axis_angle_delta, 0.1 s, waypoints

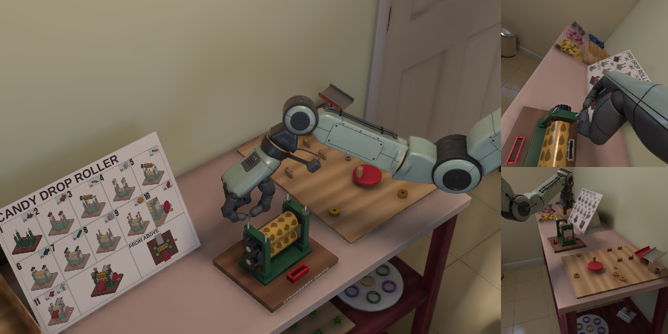R 609 441 174, 0 2 -100, 42 91 2, 2, tips 22 40 128, 24 69 130, 8 54 76, -13 52 68. Base. Camera -197 1321 1358, 51 -56 -66, -74 -67 0

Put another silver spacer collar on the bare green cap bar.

position: 0.0 0.0 -0.4; rotation: 0.89 -0.45 0.00 0.4; gripper: 0.0; thumb: 0.1 1.0 -0.5; index: 0.2 -1.1 -0.6; middle: 0.0 0.0 0.0; ring: 0.0 0.0 0.0
base: 0.1 0.0 0.0
